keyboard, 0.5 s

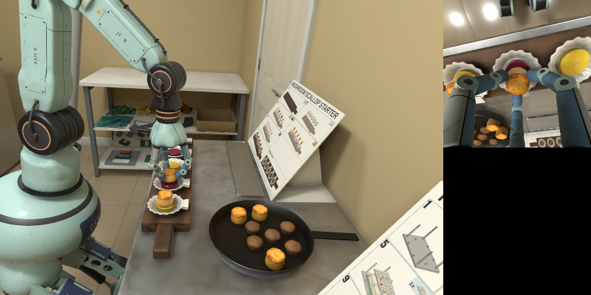R -116 393 677, 0 100 0, 61 0 79, 33, tips 0 -24 147, 21 12 147, -22 12 146. Base. Camera 466, 3 42 91, 100 -7 0

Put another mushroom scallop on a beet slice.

> f5 z9 thumb 0 -11 2 index 12 7 3 middle -12 7 3
